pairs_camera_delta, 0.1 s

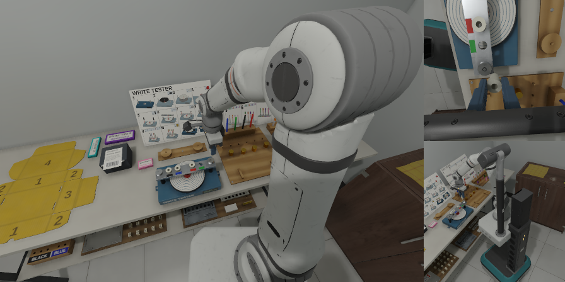R 2 34 675, 1 67 74, -27 -71 65, 22. Base. Camera 1544, 0 -68 -74

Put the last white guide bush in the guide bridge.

position x=-29 y=+17 z=-17 rotation rx=-0.3 ry=-0.3 rz=+0.2 grip=-6 | base forward=+0 left=+0 turn_left=+0.0
